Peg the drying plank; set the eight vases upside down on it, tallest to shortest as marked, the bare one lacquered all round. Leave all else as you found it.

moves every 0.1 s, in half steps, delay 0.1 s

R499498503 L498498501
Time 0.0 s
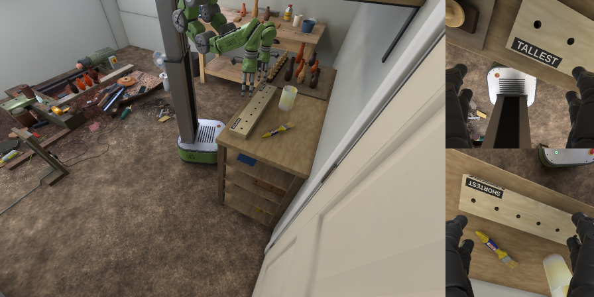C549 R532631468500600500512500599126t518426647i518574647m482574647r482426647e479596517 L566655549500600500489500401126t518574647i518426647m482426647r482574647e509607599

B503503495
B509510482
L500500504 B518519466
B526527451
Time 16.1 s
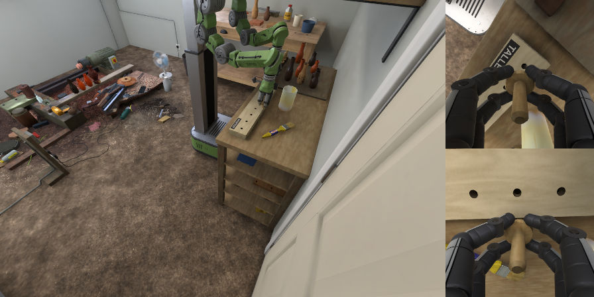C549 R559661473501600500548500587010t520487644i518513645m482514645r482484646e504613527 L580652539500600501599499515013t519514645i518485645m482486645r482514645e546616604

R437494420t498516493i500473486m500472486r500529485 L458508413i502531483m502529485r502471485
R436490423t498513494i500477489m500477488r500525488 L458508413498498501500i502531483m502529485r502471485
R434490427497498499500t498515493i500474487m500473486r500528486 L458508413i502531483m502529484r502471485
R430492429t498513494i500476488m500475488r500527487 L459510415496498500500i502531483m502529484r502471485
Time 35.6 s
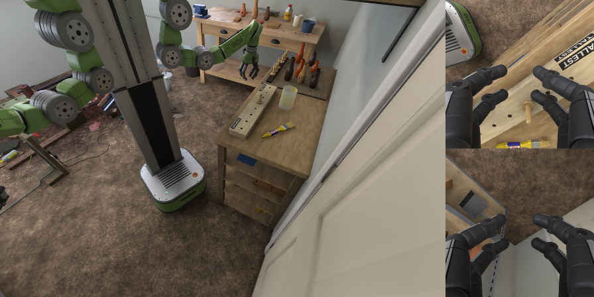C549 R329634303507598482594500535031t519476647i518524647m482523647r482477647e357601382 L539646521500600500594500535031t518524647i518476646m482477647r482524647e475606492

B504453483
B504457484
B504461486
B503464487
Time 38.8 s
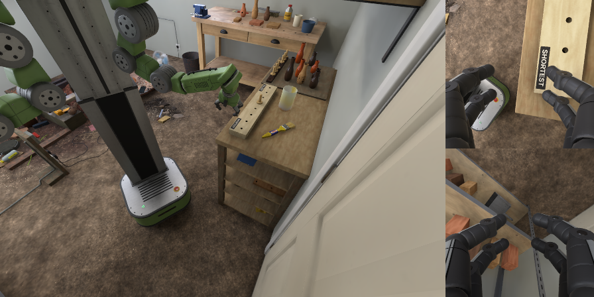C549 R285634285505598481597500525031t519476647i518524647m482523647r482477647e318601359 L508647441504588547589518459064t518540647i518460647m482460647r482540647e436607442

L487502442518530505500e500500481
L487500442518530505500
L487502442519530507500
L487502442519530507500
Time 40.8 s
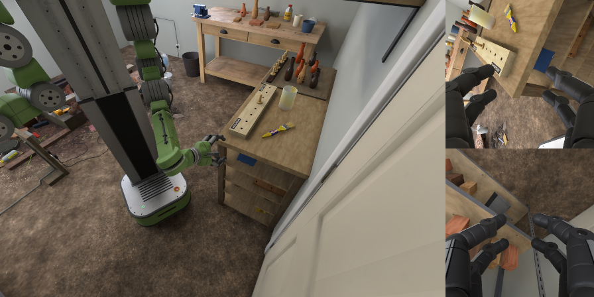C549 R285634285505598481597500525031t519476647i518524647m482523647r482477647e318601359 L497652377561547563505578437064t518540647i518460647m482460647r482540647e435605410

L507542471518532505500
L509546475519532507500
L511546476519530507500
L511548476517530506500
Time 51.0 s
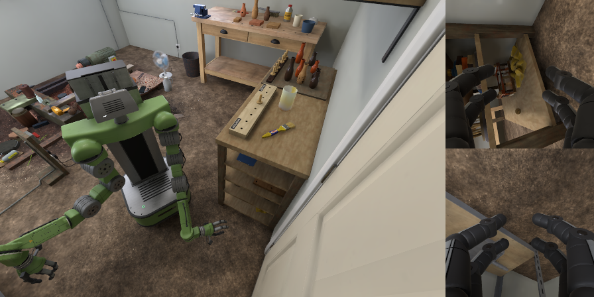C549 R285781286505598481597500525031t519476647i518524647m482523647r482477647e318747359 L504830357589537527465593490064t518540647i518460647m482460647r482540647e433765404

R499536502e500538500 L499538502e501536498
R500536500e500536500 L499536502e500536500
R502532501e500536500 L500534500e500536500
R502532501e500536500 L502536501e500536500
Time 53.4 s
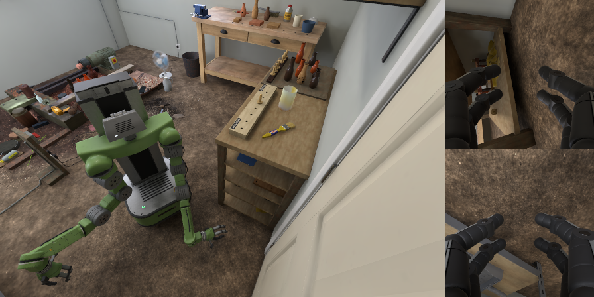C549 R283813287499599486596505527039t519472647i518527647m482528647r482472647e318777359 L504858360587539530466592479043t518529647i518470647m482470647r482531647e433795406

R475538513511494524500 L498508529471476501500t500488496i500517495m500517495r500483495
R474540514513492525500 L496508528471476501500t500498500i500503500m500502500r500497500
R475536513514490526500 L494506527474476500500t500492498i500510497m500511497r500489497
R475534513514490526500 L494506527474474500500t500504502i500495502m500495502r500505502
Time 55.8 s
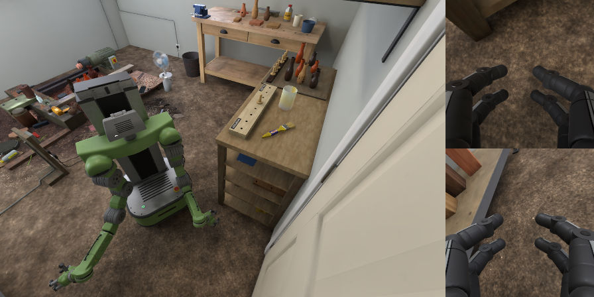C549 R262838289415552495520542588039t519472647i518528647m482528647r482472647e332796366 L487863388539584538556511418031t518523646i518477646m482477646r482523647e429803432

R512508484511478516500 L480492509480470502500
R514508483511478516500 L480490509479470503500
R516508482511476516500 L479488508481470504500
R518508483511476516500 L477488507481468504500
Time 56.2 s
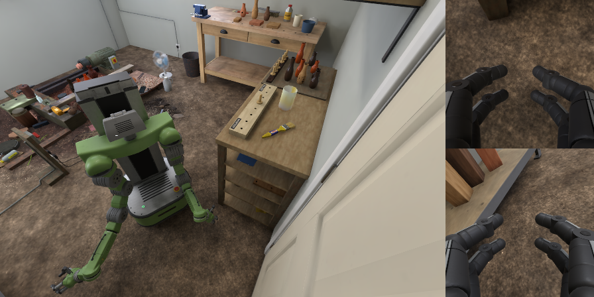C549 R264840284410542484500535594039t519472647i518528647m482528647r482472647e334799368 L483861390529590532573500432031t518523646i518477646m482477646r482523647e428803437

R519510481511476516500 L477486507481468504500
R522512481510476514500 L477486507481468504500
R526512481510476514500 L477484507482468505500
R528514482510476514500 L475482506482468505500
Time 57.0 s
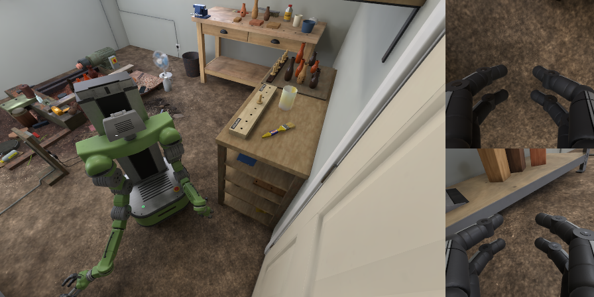C549 R276845275414527458460514591039t519472647i518528647m482528647r482472647e336803374 L471854391511598514597493476031t518523646i518477646m482477646r482523647e423804446

R536520485510476511500 L473472502485468509500
R531518489508478510500 L475474503486470510500
R527516491507482507500 L478476500487476509500
R520510494507486504500 L483482501491482506500
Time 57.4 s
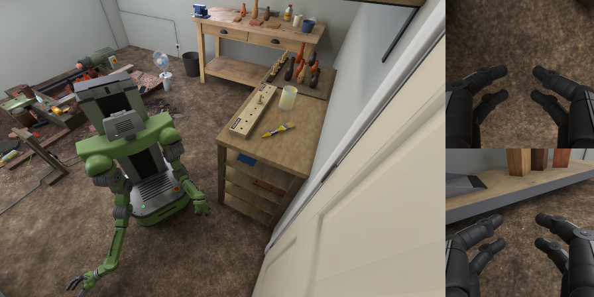C549 R283850272420524446445504583039t519472647i518528647m482528647r482472647e337804376 L465848391502600504600498499031t518523646i518477646m482477646r482523647e421803449

R512506496505492503500 L490488501495488504500e497508505
R506502499501496503500e500498500 L494494501496494502500e499512502
hold
R500496500
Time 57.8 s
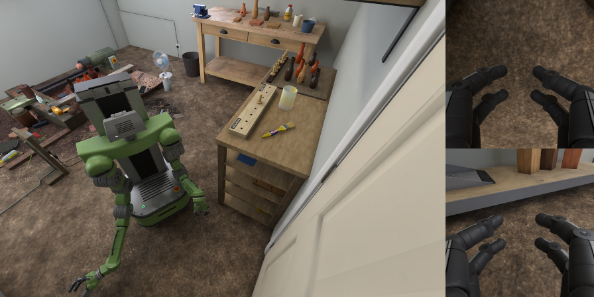C549 R286851271422524442440500580039t519472647i518528647m482528647r482472647e338805377 L463846391500600500600500507031t518523646i518477646m482477646r482523647e420805451

hold
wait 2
R498498499 L498500499
L499500497
hold
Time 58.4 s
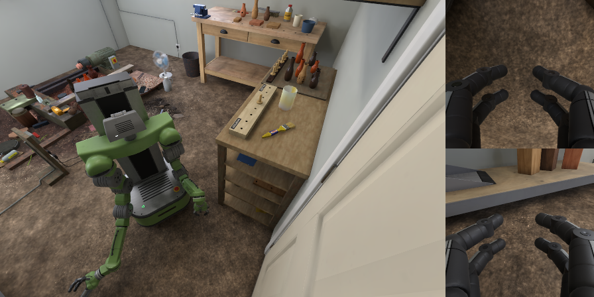C549 R285851271422524442440500580039t519472647i518528647m482528647r482472647e338804377 L463846391500600500600500507031t518523646i518477646m482477646r482523647e420805451

R500498500
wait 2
B499500504
B496500514
B491500529
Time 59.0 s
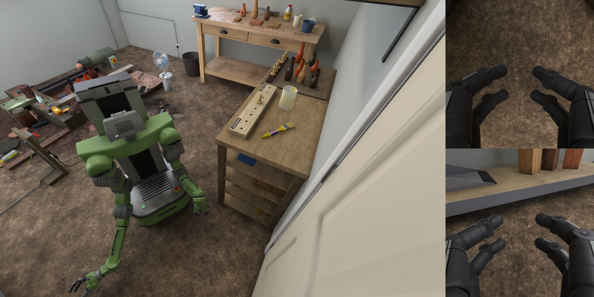C549 R287851270423524441440500580039t519472647i518528647m482528647r482472647e338804377 L463846392500600500600500508031t518523646i518477646m482477646r482523647e420805451

B487499543
B483499555
B481498563
B480498569
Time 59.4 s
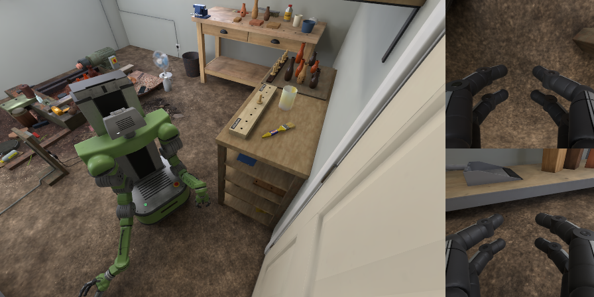C549 R307851265432524431429500570039t519472647i518528647m482528647r482472647e342804378 L465846411500600500598500522031t518523646i518477646m482477646r482523647e415805461

B479498572
B479498570
B480498564
B483498556
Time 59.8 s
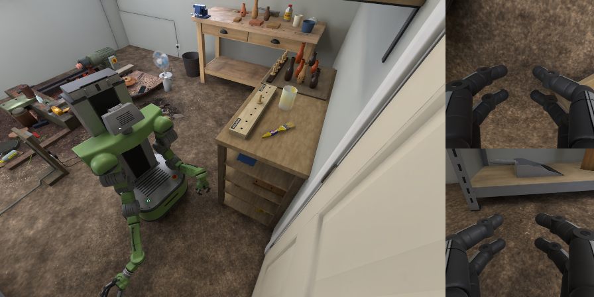C549 R340851263448524418416500554039t519472647i518528647m482528647r482472647e350804380 L463846438500600500591500542031t518523646i518477646m482477646r482523647e403805477

B487499546
B491500533
B495500517
B499501505
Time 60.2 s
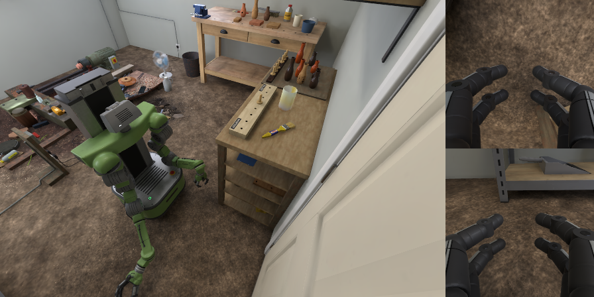C549 R359851265459524412410500543039t519472647i518528647m482528647r482472647e355804383 L459846454500600500585500553031t518523646i518477646m482477646r482523647e393805486

B500504499
B501509499
B501515500
B501520500
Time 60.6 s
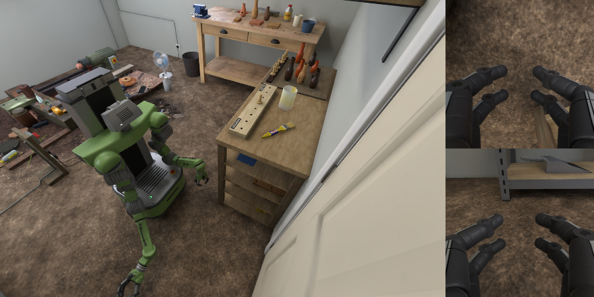C549 R360851267459524412409500542039t519472647i518528647m482528647r482472647e356804385 L460846457500600500585500553031t518523646i518477646m482477646r482523647e394805488

B501525500
B501529500
B502534500
B502538500
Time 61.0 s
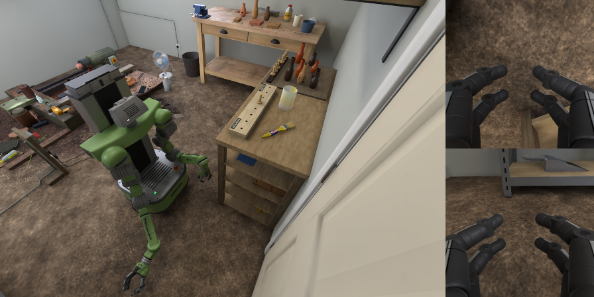C549 R366851277459524412409500542039t519472647i518528647m482528647r482472647e361804394 L466846467500600500585500553031t518523646i518477646m482477646r482523647e399805497

B502542500
B502546500
B503550500
B503554500
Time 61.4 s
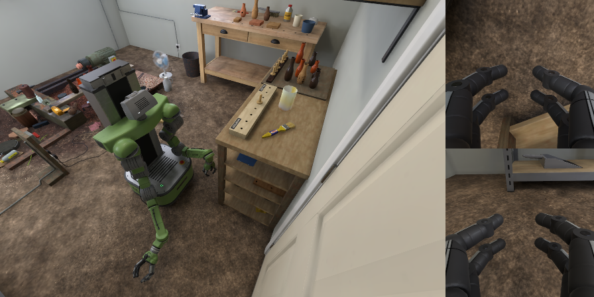C549 R377851293459524412409500542039t519472647i518528647m482528647r482472647e371804409 L477846483500600500585500553031t518523646i518477646m482477646r482523647e409805513

B503557500
B503561500
B503563500
B503566500
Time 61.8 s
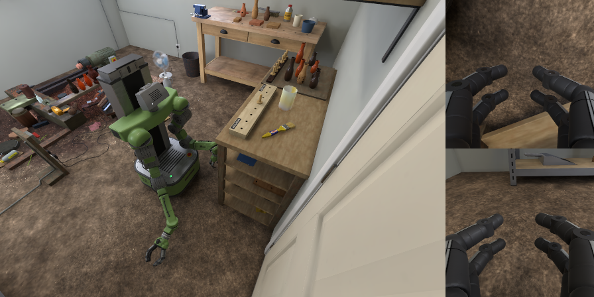C549 R390851315459524412409500542039t519472647i518528647m482528647r482472647e384804430 L490846505500600500585500553031t518523646i518477646m482477646r482523647e422805534

B504568500
B504569500
B504571500
B503572500
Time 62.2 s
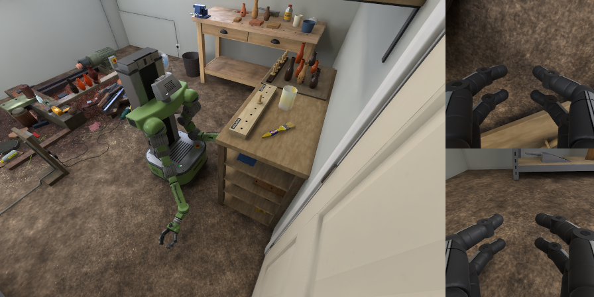C549 R406851340459524412409500542039t519472647i518528647m482528647r482472647e400804456 L506846530500600500585500553031t518523646i518477646m482477646r482523647e438805559

B504574500
B504574500
B504574500
B504573500
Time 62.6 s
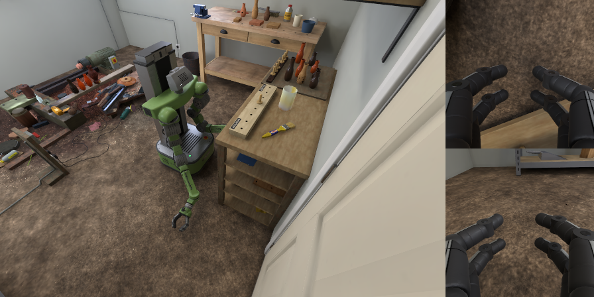C549 R424851368459524412409500542039t519472647i518528647m482528647r482472647e417804483 L524846558500600500585500553031t518523646i518477646m482477646r482523647e455805586

B504573500
B503573500
B503571500
B504569500
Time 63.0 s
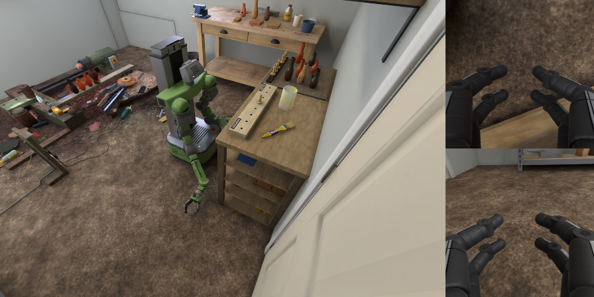C549 R441851395459524412409500542039t519472647i518528647m482528647r482472647e435804510 L541846585500600500585500553031t518523646i518477646m482477646r482523647e473805614

B504568500
B504566500
B503563500
B503561500
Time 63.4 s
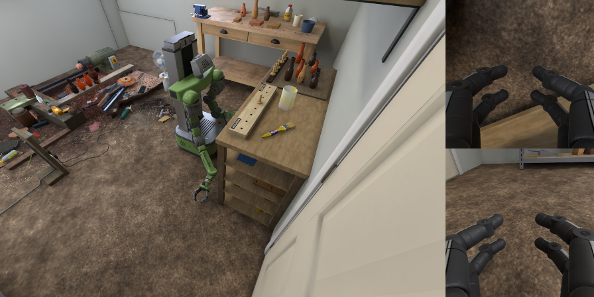C549 R457851420459524412409500542039t519472647i518528647m482528647r482472647e451804536 L557846610500600500585500553031t518523646i518477646m482477646r482523647e489805639

B503558499
B503555499
B503550500
B502546501
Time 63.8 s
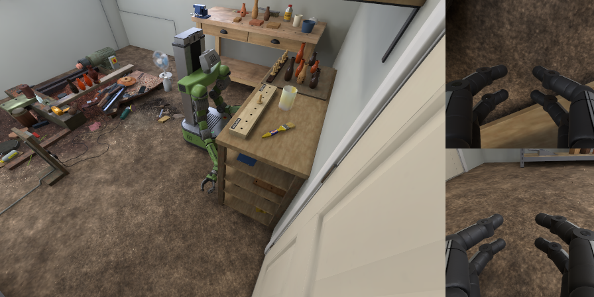C549 R470851442459524412410500543039t519472647i518528647m482528647r482472647e464804558 L570846631500600500585500553031t518523646i518477646m482477646r482523647e502805661

B502543500
B502539500
B502535500
B502530500
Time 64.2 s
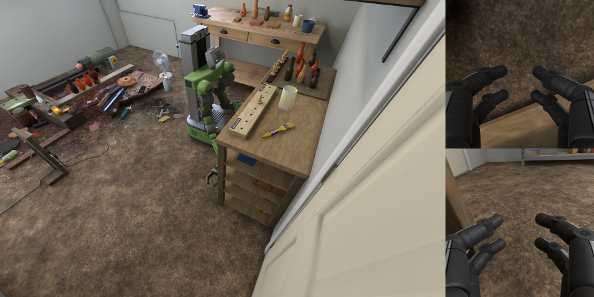C549 R480851457459523412409500543039t519472647i518528647m482528647r482472647e475804574 L580846647500600500585500553031t518523646i518477646m482477646r482523647e513805677

B501525500
B501520500
B501515500
B501511500
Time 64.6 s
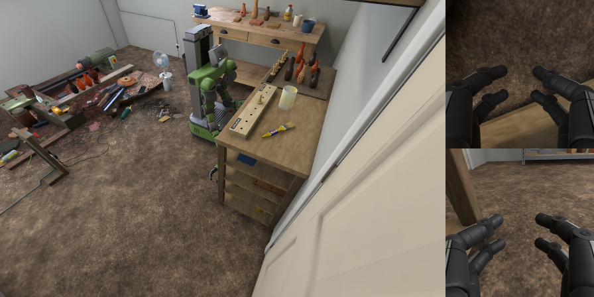C549 R485851466459523412410500543039t519472647i518528647m482528647r482472647e481804584 L586846656500600500585500553031t518523646i518477646m482477646r482523647e519805687

hold
hold
hold
hold
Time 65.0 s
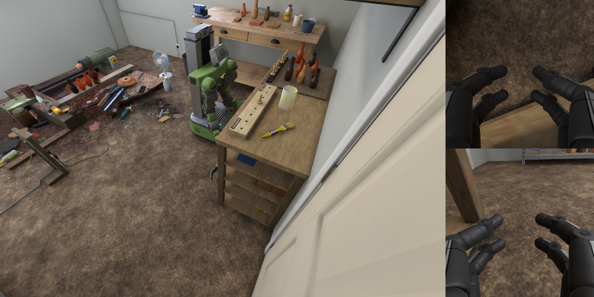C549 R487851467459524412410500543039t519472647i518528647m482528647r482472647e482804586 L587846657500600500585500553031t518523646i518477646m482477646r482523647e520805690

hold
R514500504
R533502509
R552502514
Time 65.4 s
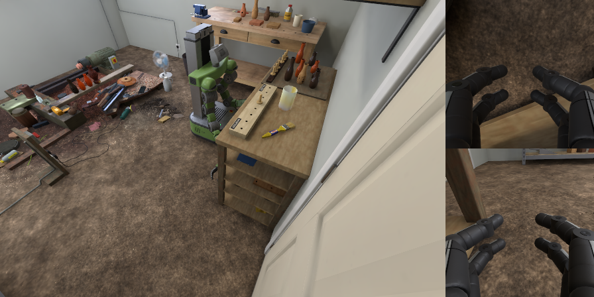C549 R489851468459524412410500543039t519472647i518528647m482528647r482472647e483804586 L587846657500600500585500553031t518523646i518477646m482477646r482523647e520805689

R565504518
R575504522
R579504527498500501500
R576506537
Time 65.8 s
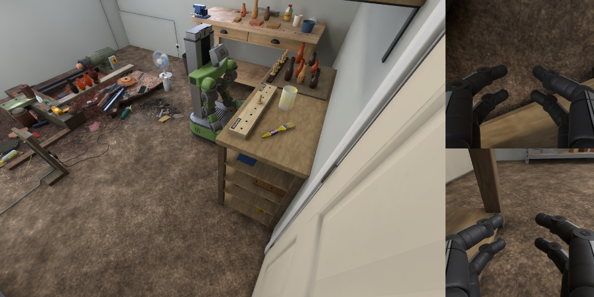C549 R504852473459523412410500543039t519472647i518528647m482528647r482472647e488804584 L587846657500600500585500553031t518523646i518477646m482477646r482523647e520805689

R570506548
R562504557500498500500
R558502562
R556504563498496501500
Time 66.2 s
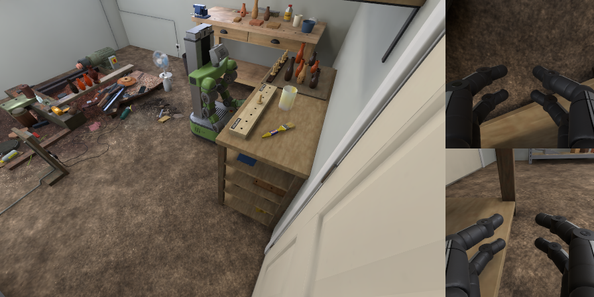C549 R518854484459522412409500542039t519472647i518528647m482528647r482472647e493804584 L587846657500600500585500553031t518523646i518477646m482477646r482523647e520805689

R559504561498494501500
R562502557499492498500e522492511
R565500551499490498500e527484508 Le500498500
R566502543500488500500
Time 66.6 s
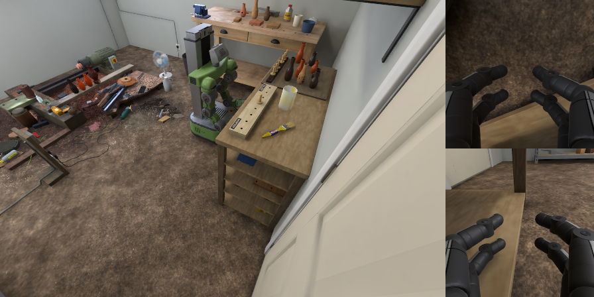C549 R532855497464521409407500537039t519472647i518528647m482528647r482472647e497803588 L587846657500600500585500553031t518523646i518477646m482477646r482523647e520804690

R564504537500488500500
R557502528500488500500
R548500516500490500500
R546500508500490500500
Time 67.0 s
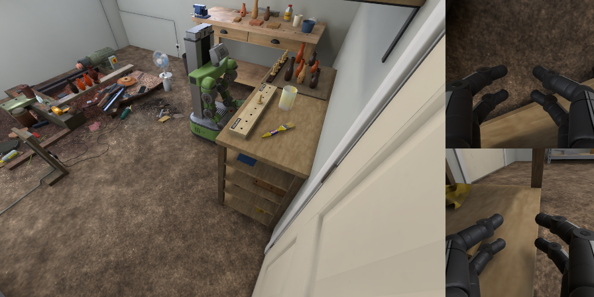C549 R545855504472521406404500529039t519472647i518528647m482528647r482472647e503801589 L587846657500600500585500553031t518523646i518477646m482477646r482523647e520804690

R545502507500488500500
R546502504500488500500
R547500501502490499500
R546500500502490499500
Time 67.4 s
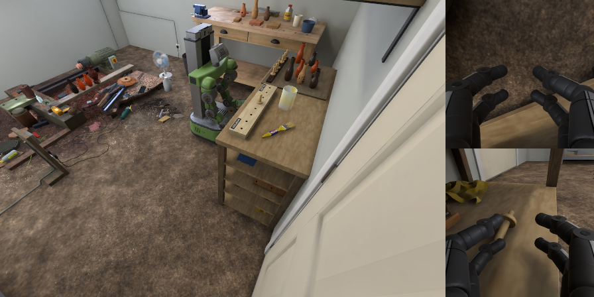C549 R556856505479520404402500521039t519472647i518528647m482528647r482472647e509800589 L587846657500600500585500553031t518523646i518477646m482477646r482523647e520804690

R544500501500488500500
R539500501500488500500
R532500500500492500500
R519500501
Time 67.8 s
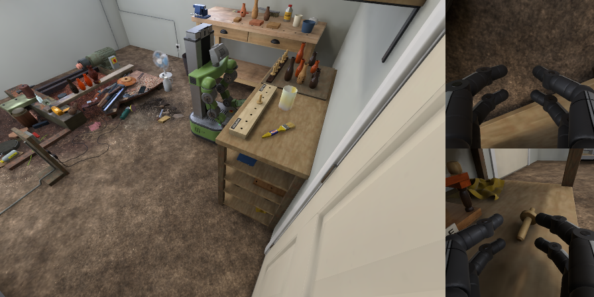C549 R565856505487521403401500514039t519472647i518528647m482528647r482472647e514799588 L587846657500600500585500553031t518523646i518477646m482477646r482523647e520804690

hold
hold
hold
R494502490t500505500i500495500m500495500r500505500
R489506481502498499500t500507499i500490498m500490498r500510498
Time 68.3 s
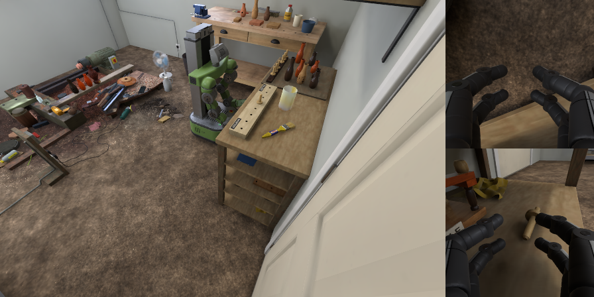C549 R567856505487521403401500513039t519472647i518528647m482528647r482472647e516798587 L587846657500600500585500553031t518523646i518477646m482477646r482523647e520804690

R488508475t500502500i500498500m500498500r500502500
R487508473t500504499i500494499m500494499r500506499
R487508473499500498500t500500501i500502501m500501501r500499501
R488508479
